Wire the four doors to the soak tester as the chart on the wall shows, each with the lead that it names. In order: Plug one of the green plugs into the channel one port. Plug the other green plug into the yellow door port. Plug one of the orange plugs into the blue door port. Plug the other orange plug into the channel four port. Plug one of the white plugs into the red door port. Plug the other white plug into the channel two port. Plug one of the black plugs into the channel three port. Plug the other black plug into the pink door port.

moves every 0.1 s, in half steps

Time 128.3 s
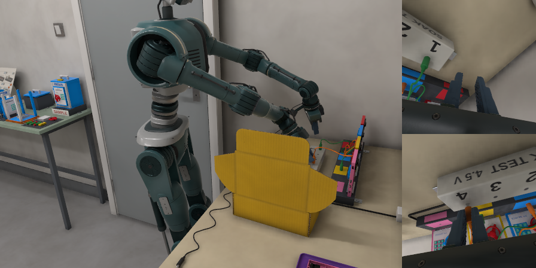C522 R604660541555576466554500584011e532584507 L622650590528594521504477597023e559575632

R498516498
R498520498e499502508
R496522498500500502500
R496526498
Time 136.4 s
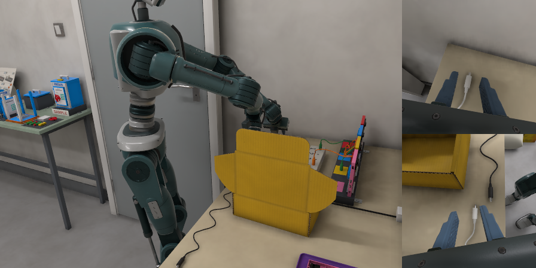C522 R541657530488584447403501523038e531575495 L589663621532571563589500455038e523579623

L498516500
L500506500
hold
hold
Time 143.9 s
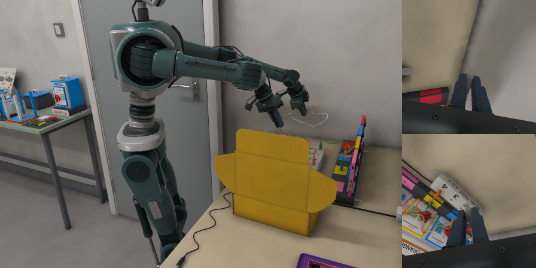C522 R578632569545589491454532583011e535563504 L618637615542585531534453582010e527569625

R534476539531512483500 L513486491472460481500
R532476537531512483500 L511488493472462483500
R531478533531512485500 L511488493474464484500
R527482530527510487500 L509488493479468486500
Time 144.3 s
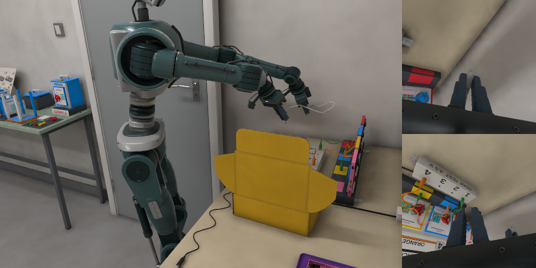C522 R584628576555583506465517592011e534564503 L620634614545585526505468595010e527568625

R522484524521508490500 L508490495483474488500
R516488519515504491500 L506494499487482491500
R511490513511502493500e502494502 L504496500491488495500
R507496505506502497500e502492502 L502498500496492496500
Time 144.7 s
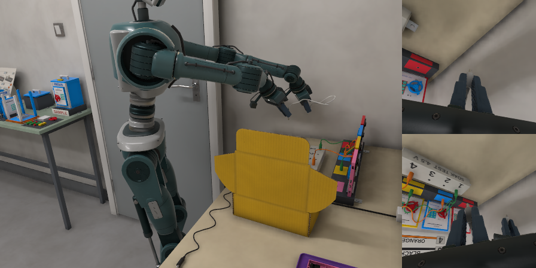C522 R588625580560579512469509595011e534565503 L621633613546585524492477597010e527568625

Re500498502
hold
hold
hold
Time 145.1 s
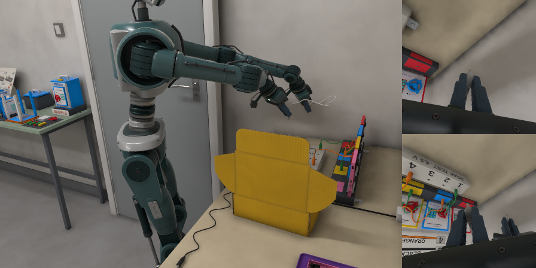C522 R588625580560579512469509595011e534565503 L621633613547585525491477597010e527568625

hold
hold
L482494498e493490535
L464488497
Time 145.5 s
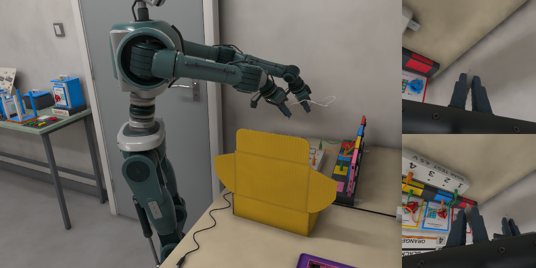C522 R588625580560579512469509595011e534565503 L619632613547585525491477597010e526568628

L468490501
hold
hold
R500500500
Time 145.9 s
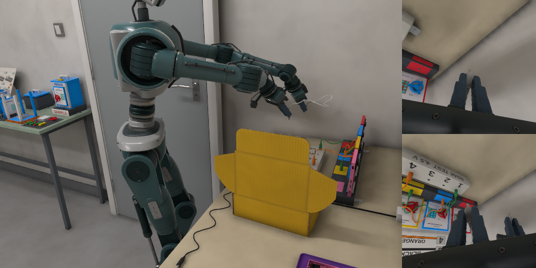C522 R588625580560579512469509595011e534565503 L616631613547585524491477597010e525567634

hold
hold
hold
B502500498
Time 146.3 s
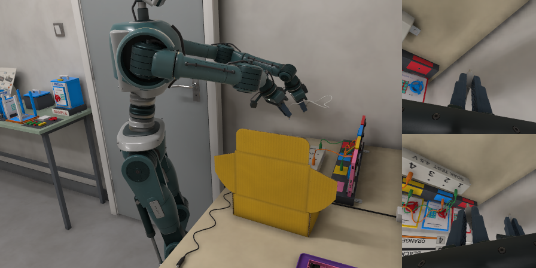C522 R588625580560579512469509595011e534565503 L616631613547585524491477597010e525567634

B509501487
B520503469
B532504452
B540505441
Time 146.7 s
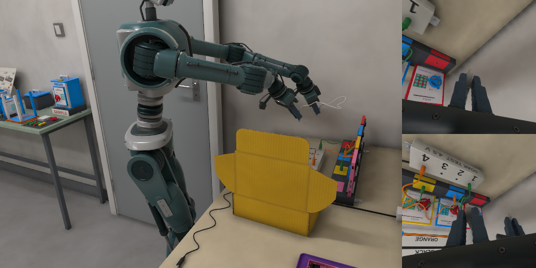C522 R599625567561579506478509597011e537565497 L630631597549585520500477597010e538567628

B542505437
B539504440
B532503451
B521502467
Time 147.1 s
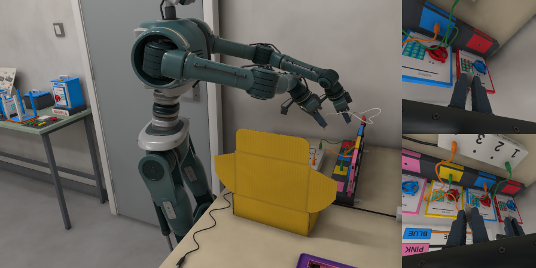C522 R614626544560580497494509599011e543565484 L650632569551585512516477596010e566567613

hold
hold
hold
hold
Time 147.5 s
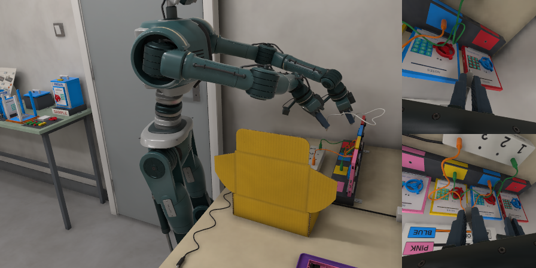C522 R614625543561579496495509599011e543565482 L651631567552585511517477596010e569567611

hold
hold
hold
hold
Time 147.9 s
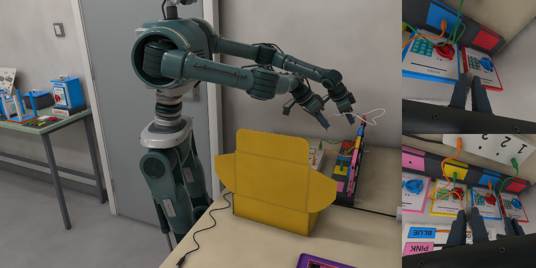C522 R615625543561579496495509599011e543565482 L651631567551585511517477596010e569567611

hold
hold
R499502510502500500500 L501508514495498494500
R498502520504500498500 L503518530489496487500
